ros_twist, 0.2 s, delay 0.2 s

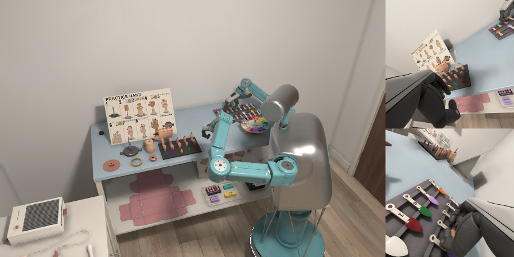R 483 -574 16, 0 -1 -100, 90 44 -1, 7, tips 18 31 106, 18 63 108, 6 44 74. L 522 2 166, 0 0 -100, -87 49 0, 7, tips 18 -31 106, 18 -63 108, 6 -44 74. Base. Camera 256 1340 1221, 21 -79 -58, -97 -24 -2

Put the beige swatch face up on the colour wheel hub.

right_twist: {linear: {x: 0.000, y: 0.000, z: 0.000}, angular: {x: 0.00, y: 0.00, z: 0.00}}
right_gripper: {position: 0.002}
right_thumb: {thumb_x: 0.000, thumb_y: 0.022, thumb_z: 0.003}
right_index: {index_x: 0.004, index_y: -0.028, index_z: 0.003}
right_middle: {middle_x: 0.000, middle_y: 0.000, middle_z: 0.000}
left_twist: {linear: {x: 0.000, y: 0.000, z: 0.000}, angular: {x: 0.00, y: 0.00, z: 0.00}}
left_gripper: {position: 0.007}
left_thumb: {thumb_x: 0.000, thumb_y: 0.000, thumb_z: 0.000}
left_index: {index_x: 0.000, index_y: 0.000, index_z: 0.000}
left_middle: {middle_x: 0.000, middle_y: 0.000, middle_z: 0.000}
cmd_vel: {linear: {x: 0.000, y: 0.000}, angular: {z: 0.00}}
